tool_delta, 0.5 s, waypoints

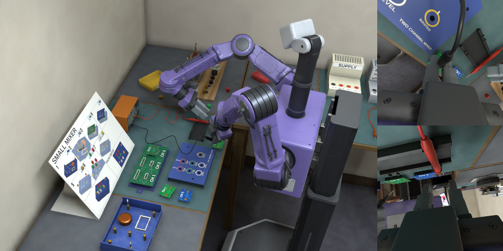R 99 1182 1505, 75 64 -18, 23 0 97, 30. L 131 1166 1317, -16 93 33, -41 -37 83, 10. Base. Camera 1246, 2 64 77, 100 -3 0

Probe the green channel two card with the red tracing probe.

R530499525500500500500 L500500500500500500491 B500500500
